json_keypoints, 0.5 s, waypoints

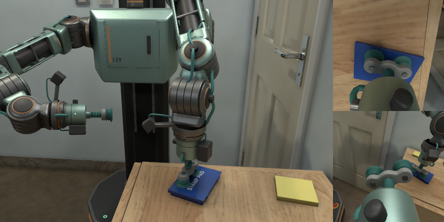R 560 37 119, -31 95 -9, 84 31 44, 40. L 652 226 12, 0 1 -100, -92 38 0, 40. Camera 1185 234 378, -93 -10 -36, -10 99 0
{"right": {"points": [596.5, -76.3, 129.7, 534.4, 28.0, 105.9, 584.7, 46.8, 132.6]}, "left": {"points": [651.6, 225.2, 132.2, 623.9, 237.3, 12.2, 679.4, 214.4, 12.1]}}

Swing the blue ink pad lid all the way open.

{"right": {"points": [595.8, -76.1, 129.6, 533.8, 28.2, 105.5, 584.3, 47.0, 131.9]}, "left": {"points": [651.4, 225.0, 131.2, 642.3, 229.4, 11.2, 660.8, 221.8, 11.2]}}
